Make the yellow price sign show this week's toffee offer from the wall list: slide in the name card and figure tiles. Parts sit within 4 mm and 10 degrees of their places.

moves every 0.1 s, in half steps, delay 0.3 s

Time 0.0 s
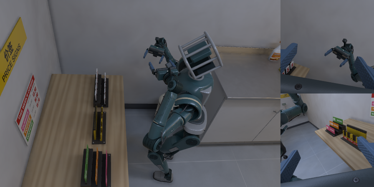C546 R551744571466513407406496533110e612798624 L551691500473508596596499527110e544741401

hold
B503501505
B512504519
B524509536
B534513551
B540515561
B542516565
B540515561
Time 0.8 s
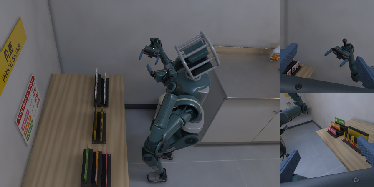C546 R536744563475513404403496524110e592798621 L543691492464508593593499537110e546741393

B535513552
B526509539
B513505522
hold
hold
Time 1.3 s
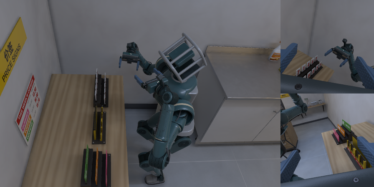C546 R505744539496513401400497503110e549798609 L527691472445508583583498555110e551741376

hold
hold
hold
hold
R480516503508500501460
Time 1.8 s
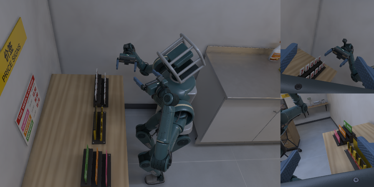C546 R505744538497513401400496502110e547798608 L528691471444508583583499556110e552741375

R458534505518498499460
R436550507528496499460
R422560509535496500460
R419566512536498500460
R417568512538498500460
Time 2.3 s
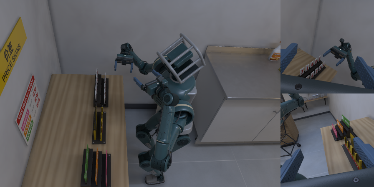C546 R497751539499525403400496500088e543794610 L528691471444508583583499556110e552741375

R415566512538498500460
R415564514536496500461e441468477
R415566514536496500500
R417564512538498500500
R425560511536498500500e450456478
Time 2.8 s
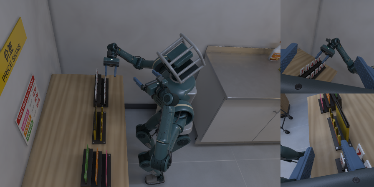C546 R474769542503556418400497495043e529783609 L528691471444508583583499556110e552741375

R431554512533498501500e456456481
R447540511522498500500
R464526506514500502500
R482512501508500501500
hold
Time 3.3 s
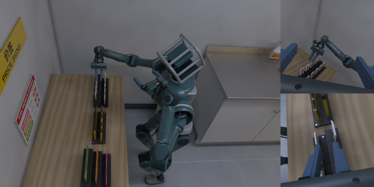C546 R455784545506578438400500491022e516773602 L528691471444508583583499556110e552741375

R500500500
hold
R500500500
hold
R500510500
R500526500
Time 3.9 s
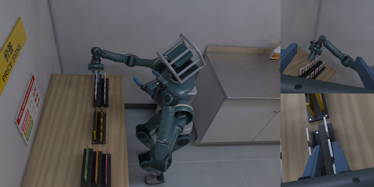C546 R453785546506580441400500491022e514772601 L528691471444508583583499556110e552741375

R500540500
R502552500502500502500
R502550500
R500538500
R498522500
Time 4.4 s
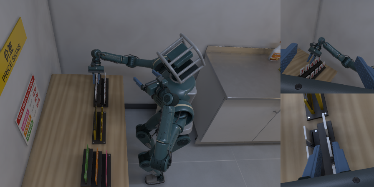C546 R453793545506581441400500491022e516776601 L528691471444508583583499556110e552741375

R500508500
hold
R500500500500500500478
R500500500
hold
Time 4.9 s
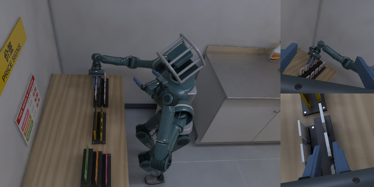C546 R453799545505581442400500491022e518778601 L528691471444508583583499556110e552741375

hold
hold
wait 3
R500474500
R500444500
R500416498
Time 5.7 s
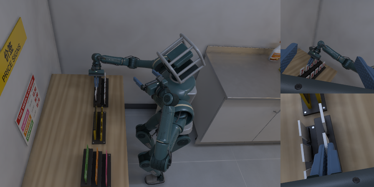C546 R453799545505581442400500491004e518778601 L528691471444508583583499556110e552741375

R503402491e478450502
R507402468e475450494
R513418445e473456486
R517454418498500498500e476472480
R520484399
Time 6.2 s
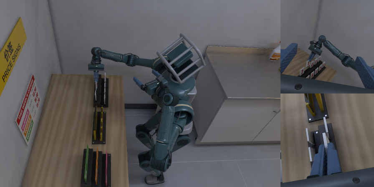C546 R453780544505581442400500491004e512767601 L528691471444508583583499556110e552741375

R521506393
R521516395
R521520393
R521520393
R523520395
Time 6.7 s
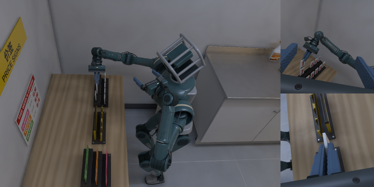C546 R459772520505581441400500491004e506765592 L528691471444508583583499556110e552741375

R521520397
R521520395500500500500
R521520393
R521520395e491508422
R521522395
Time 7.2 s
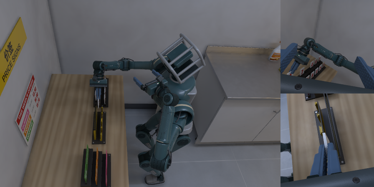C546 R465778491505581441400500491004e502768575 L528691471444508583583499556110e552741375

R520522403500502500500
R518522412
R512520437
R508516462
R503508483
